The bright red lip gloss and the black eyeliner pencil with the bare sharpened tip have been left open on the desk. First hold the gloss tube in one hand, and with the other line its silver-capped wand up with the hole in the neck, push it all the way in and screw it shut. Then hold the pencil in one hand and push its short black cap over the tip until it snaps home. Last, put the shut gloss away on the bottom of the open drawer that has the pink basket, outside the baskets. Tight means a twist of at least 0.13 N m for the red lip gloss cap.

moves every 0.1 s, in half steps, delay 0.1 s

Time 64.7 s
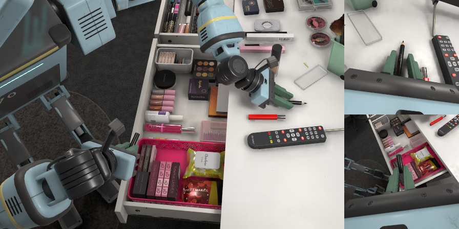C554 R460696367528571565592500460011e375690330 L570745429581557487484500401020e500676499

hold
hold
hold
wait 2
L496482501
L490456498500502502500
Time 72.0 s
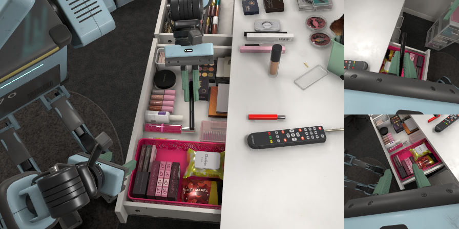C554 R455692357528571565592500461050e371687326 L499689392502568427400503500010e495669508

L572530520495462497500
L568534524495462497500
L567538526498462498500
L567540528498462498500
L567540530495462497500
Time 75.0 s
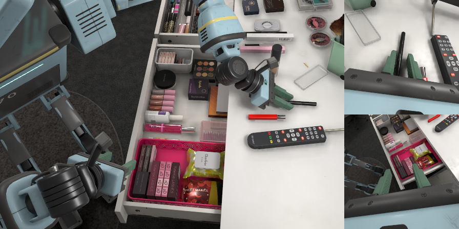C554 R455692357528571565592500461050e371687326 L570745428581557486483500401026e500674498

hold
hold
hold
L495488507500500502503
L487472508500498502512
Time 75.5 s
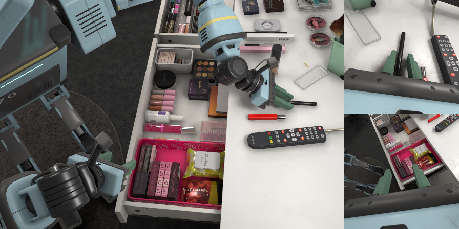C554 R455692357528571565592500461050e371687326 L569745429581557486483500401026e500674498

L473458496501498510500
L462456488503498522500
L461470480504496530500
L462486477505496532500
L462492477505496532500
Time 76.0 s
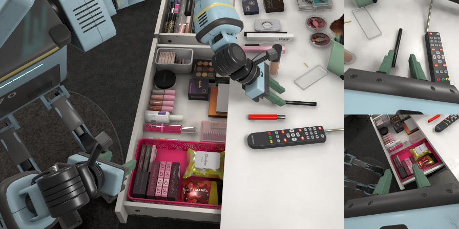C554 R455692357528571565592500461050e371687326 L561736426570570490486500401038e499672502

L460492478503496534500
L460490478503496534500
L460492478505496532500
L463492479504496530500
L467492481504496528500
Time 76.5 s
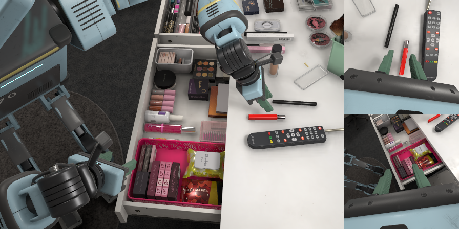C554 R455692357528571565592500461050e371687326 L550733420544590495491500400038e501666494

L476494485503498520500e506496483
L485496492502498512500
L494500499
L500500498500500502500
hold
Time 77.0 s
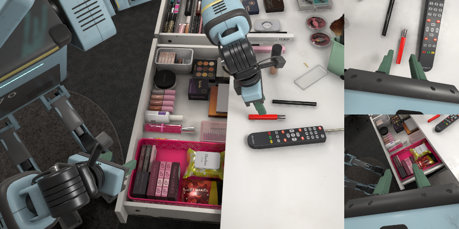C554 R455692357528571565592500461050e371687326 L546732417534594497492500400038e502665491

L500500500
hold
hold
L500500502
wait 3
L510512499500500500490
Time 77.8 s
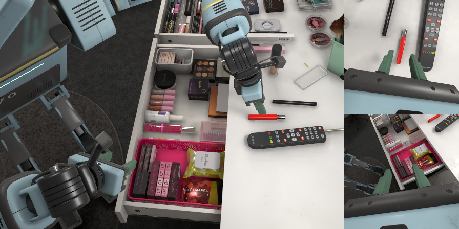C554 R455692357528571565592500461050e371687326 L546732418534594497492500400038e502665491

L518526497
L522536497
L522538497500502500500
L516538500
L508534499
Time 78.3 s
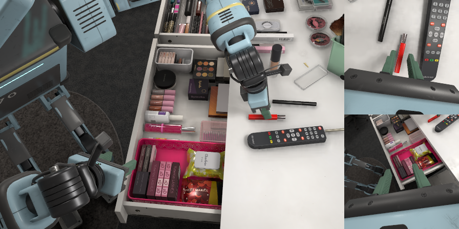C554 R455692357528571565592500461050e371687326 L551741417534594497491500400028e503667487

L504526499
L502520500
L500512500
hold
hold
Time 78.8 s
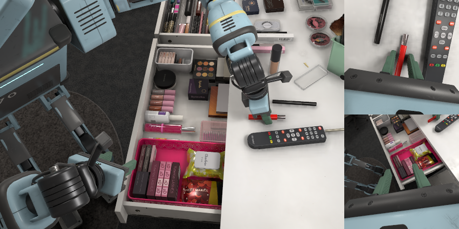C554 R455692357528571565592500461050e371687326 L551746417534594497491500400028e504667485

L498500500500500500472
hold
hold
hold
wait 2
L496480501
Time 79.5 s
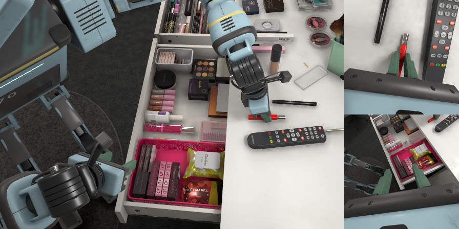C554 R455692357528571565592500461050e371687326 L551746417534594497491500400012e504667485

L488460504500504500500
L466454517500514500500
L444462533500524500500
L433478540500532500500
L428496543500536500500
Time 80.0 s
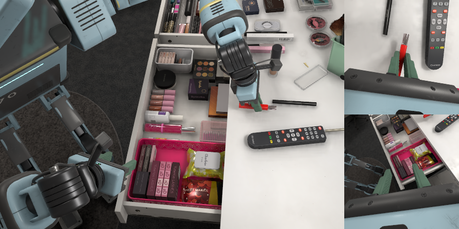C554 R455692357528571565592500461050e371687326 L542737422534594493478500402012e501667495

L428504545500536500500
L428506543500536500500
L428506543500536500500
L426506544500536500500e445548567
L425514542500532500500e444538559
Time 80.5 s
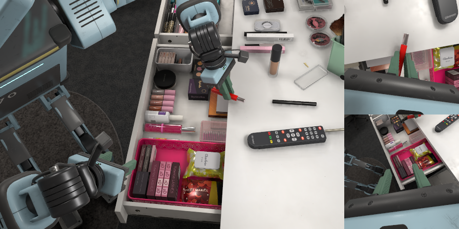C554 R455692357528571565592500461050e371687326 L522738434529594481446500416012e489680517

L423526540502528502500
L428538531500520502500
L433550522500512500500
L439556513
L447556508
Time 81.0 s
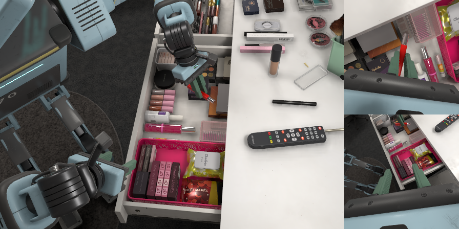C554 R455692357528571565592500461050e371687326 L502747442525594477431501428012e475688530

L460544506500500502500
L475528506
L486514502
L496504501
hold
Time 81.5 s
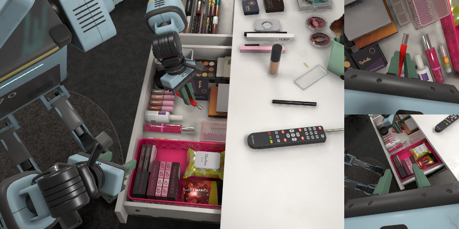C554 R455692357528571565592500461050e371687326 L494756444525594477431500428012e473689532

hold
L502514500
L502530498e513494492
L502538498e518490487
L502540498
L502532498
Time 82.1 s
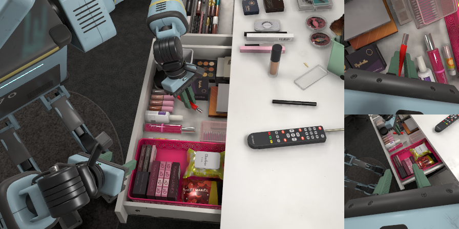C554 R455692357528571565592500461050e371687326 L495763443525594477431500428012e477687529

L502522500
L500518500
L500514500
L500508500
L500502500500500500512
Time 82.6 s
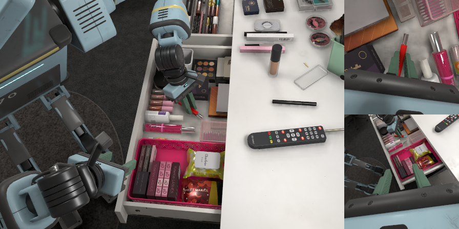C554 R455692357528571565592500461050e371687326 L495768443525594477431500428012e479687528

hold
hold
hold
hold
hold
L500482500
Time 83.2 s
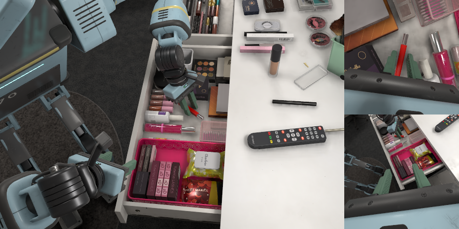C554 R455692357528571565592500461050e371687326 L495768443525594477431500428024e479687527

L500462500500500500516
L506440499
L516422498e480502517
L534420495e493498507
L549424491e508494497
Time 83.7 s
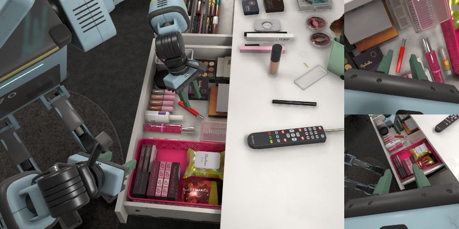C554 R455692357528571565592500461050e371687326 L497753443525594477431500428040e475688531

L559428487
L561430487
L557436489
L551446490
L539460492
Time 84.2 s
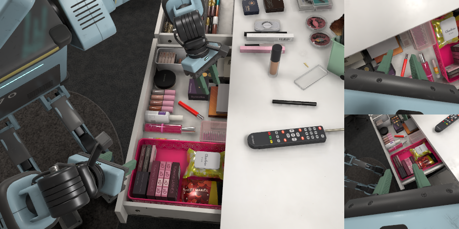C554 R455692357528571565592500461050e371687326 L513734440524594477431500428040e479687528

L525474494
L512488498
hold
L500500500
hold
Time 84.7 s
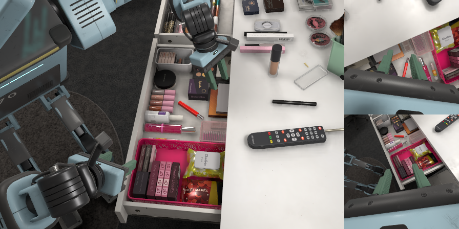C554 R455692357528571565592500461050e371687326 L517730439525594477431500428040e482685525

hold
hold
hold
hold
hold
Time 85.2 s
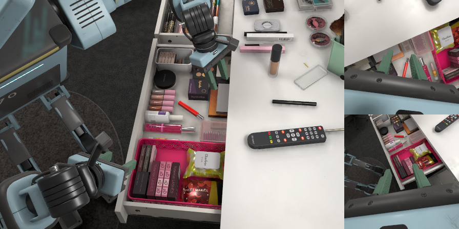C554 R455692357528571565592500461050e371687326 L517730439525594477431500428040e482685525

done
